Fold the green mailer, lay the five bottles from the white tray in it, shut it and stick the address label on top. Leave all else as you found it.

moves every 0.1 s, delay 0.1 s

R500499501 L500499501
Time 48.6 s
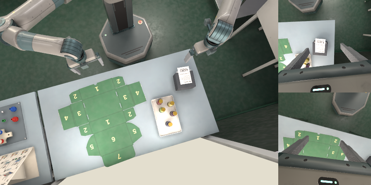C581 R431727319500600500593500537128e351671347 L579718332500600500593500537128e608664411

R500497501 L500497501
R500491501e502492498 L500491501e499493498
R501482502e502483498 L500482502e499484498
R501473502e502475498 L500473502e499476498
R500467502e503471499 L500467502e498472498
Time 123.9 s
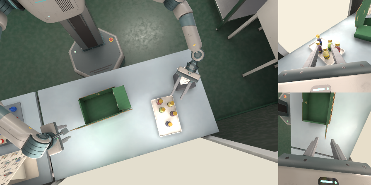C581 R404721231497599510532510406050e338661277 L555748279460542419410500544049e548703411

R491504514496491501495 L495485508496507495500
R484508528491482503490 L490472515492514489500
R477511539488475504500 L480470518489521484500
R475511545486472504495 L467479517486525481500
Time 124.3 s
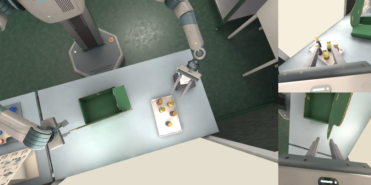C581 R400723239493600500547504412040e328661277 L552741283454541421418513555049e549701414

R475513547486470504500 L456492513485528480500
R476514548486468505496 L450500511484529479500
R479515545486468505500 L448503509484529479500
R483516542485468505500 L448505510484529479500
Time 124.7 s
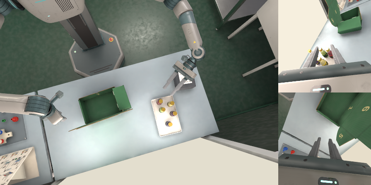C581 R392728255491597479576493436031e313662279 L536740287439541432447542573049e548704413

R491519536485468505500e487503503 L448505510484529479500
R500523528486469505500e496508500 L448506510484529479503e496505485
R510527520486469505500e505512498 L448507508484529479500
R518531514486469505500 L448509505484529479503
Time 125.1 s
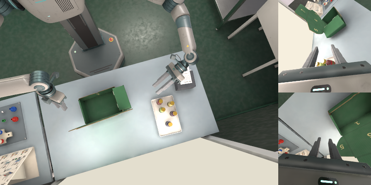C581 R392736265497591459595490471031e310664279 L518742290428546447487566574052e546706409

R522533511485468505500 L448513501484529479500
R524533510485468505500 L449516498484528479505
R525532510485468504500 L448517494484529479500
R525532511485469504497 L448520491484528478506
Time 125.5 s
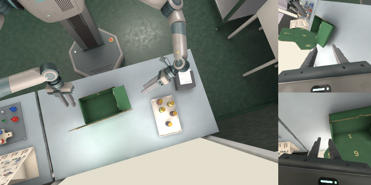C581 R400747268510582444599494510031e315671278 L501748290426555463529577557060e543709400

R521532505488475503497 L448521488485528478500
R515531494492486502500 L449522486484528478500
R510531485496494500500 L460517489488523483500
R507531481497499499500 L477510494493513490500
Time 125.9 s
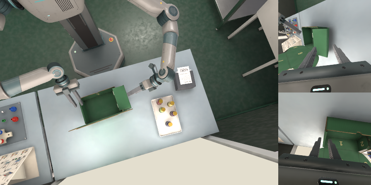C581 R406759267521576439595500532028e318679278 L483756285431568476562573527066e538711387

R506530480
R507530480498500499500 L498499501499501499500
R505523485
R502514492499500499478
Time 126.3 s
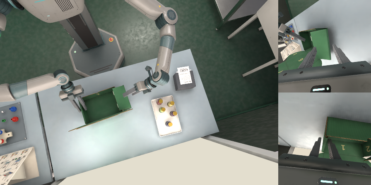C581 R409770260521575437595500532028e320686279 L482757285432570477566572522066e537712385

R500504497
L499499501
hold
hold
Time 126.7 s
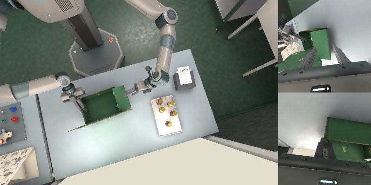C581 R409771259522574437595499532009e320687279 L482757285432570477566572522066e537712385

R499500500500500500497
R499500500500500500497
R499500500500500500497
R499500501500500500497
R499500501500500500497
R499500501500500500497
R499500501500500500497
R500500501500500500497
R500500501500500500497 L500499501
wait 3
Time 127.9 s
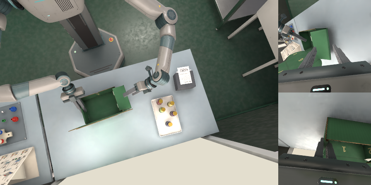C581 R409771259522574437595500532009e320687279 L482757285432570477566572522066e537712385

L493505498500500500495
L486512495500500500490
R499500500 L481517493
L480516493500500499495
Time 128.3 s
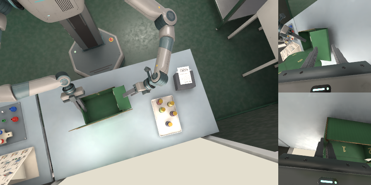C581 R409771259522574437595499532009e320687279 L478760283432570477566572522056e535714384

L479507493502500494500
L477498493504500487496
L476492492506500483500
L477493493507500481495
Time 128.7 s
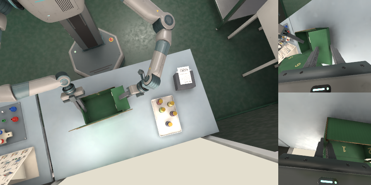C581 R409771259522574437595499532009e320687279 L471761281441578480574563525048e533712377

R499500501 L478495493507500481500
L480497494506500482500
L485498496504500487500
hold
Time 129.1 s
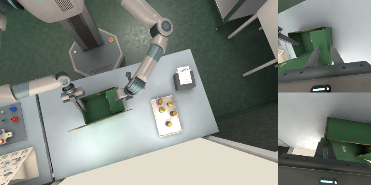C581 R409771259522574437595499532009e320687279 L464761278459590486585544529043e528706365

L497499500
hold
hold
L497501500497500495507
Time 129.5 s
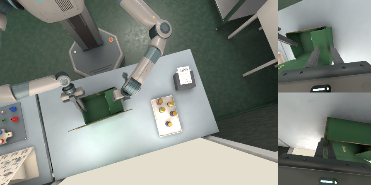C581 R409771259522574437595500532009e320687279 L464761278460591487586542529043e528705364

L496505499494500490504
L496509499492499486500
L498513500490498485500
L499515500488498484500
